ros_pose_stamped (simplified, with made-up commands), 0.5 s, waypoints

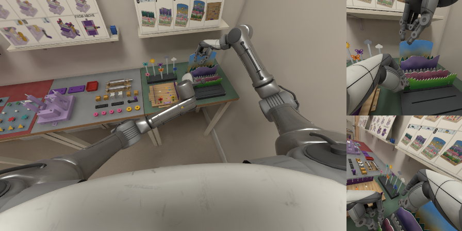R 719 -218 196, 0 35 -94, 75 62 23, 3, tips 16 36 134, 17 65 136, 7 47 80, -11 44 71. L 662 -212 78, 28 -58 -77, -96 -23 -18, 0, tips 18 -46 133, 18 -57 135, 7 -47 73, -11 -44 64. Base. Camera 123 -10 620, 50 -5 -86, -11 -99 0
right_pose: {position: {x: 0.7192, y: -0.2184, z: 0.1959}, orientation: {x: -0.404, y: -0.897, z: -0.162, w: 0.074}}
right_gripper: {position: 0.0034}
right_thumb: {thumb_x: 0.0162, thumb_y: 0.0363, thumb_z: 0.1342}
right_index: {index_x: 0.0171, index_y: 0.0651, index_z: 0.1357}
right_middle: {middle_x: 0.0068, middle_y: 0.0468, middle_z: 0.0803}
right_ring: {ring_x: -0.0106, ring_y: 0.0436, ring_z: 0.0713}
left_pose: {position: {x: 0.6622, y: -0.2118, z: 0.0776}, orientation: {x: 0.718, y: -0.607, z: 0.311, w: 0.137}}
left_gripper: {position: 0.0000}
left_thumb: {thumb_x: 0.0179, thumb_y: -0.0465, thumb_z: 0.1333}
left_index: {index_x: 0.0179, index_y: -0.0574, index_z: 0.1349}
left_middle: {middle_x: 0.0071, middle_y: -0.0472, middle_z: 0.0729}
left_ring: {ring_x: -0.0107, ring_y: -0.0445, ring_z: 0.0641}
base: {forward: 0.0000, left: 0.0000, turn_left: 0.000}

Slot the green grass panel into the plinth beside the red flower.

right_pose: {position: {x: 0.7190, y: -0.2184, z: 0.1959}, orientation: {x: -0.404, y: -0.897, z: -0.162, w: 0.075}}
right_gripper: {position: 0.0036}
right_thumb: {thumb_x: 0.0163, thumb_y: 0.0359, thumb_z: 0.1340}
right_index: {index_x: 0.0170, index_y: 0.0650, index_z: 0.1357}
right_middle: {middle_x: 0.0066, middle_y: 0.0475, middle_z: 0.0801}
right_ring: {ring_x: -0.0106, ring_y: 0.0436, ring_z: 0.0714}
left_pose: {position: {x: 0.6443, y: -0.1412, z: 0.1447}, orientation: {x: 0.719, y: -0.605, z: 0.310, w: 0.142}}
left_thumb: {thumb_x: 0.0229, thumb_y: -0.0855, thumb_z: 0.1103}
left_index: {index_x: 0.0268, index_y: -0.0170, index_z: 0.1079}
left_middle: {middle_x: 0.0071, middle_y: -0.0483, middle_z: 0.0681}
left_ring: {ring_x: -0.0107, ring_y: -0.0460, ring_z: 0.0601}
